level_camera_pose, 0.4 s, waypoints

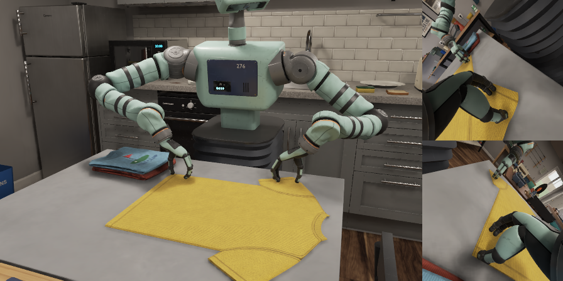R -101 428 1081, 0 100 0, 86 0 -51, 44, tips 12 11 104, 18 68 105, 4 68 105. L 236 429 1034, 0 100 0, 96 0 -26, 44, tips 12 -11 105, 18 -68 105, 4 -68 105. Base. Camera 1242, 0 28 96, 100 0 0
R475607520500600500586500449044t500500500i500500500m500500500 L559607509500600500596500474044t500500500i500500500m500500500 B500500500

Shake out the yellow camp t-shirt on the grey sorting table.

R476608520500600500586500449020t500506500i500491500m500492500 L558608509500600500596500474021t500495500i500508500m500508500
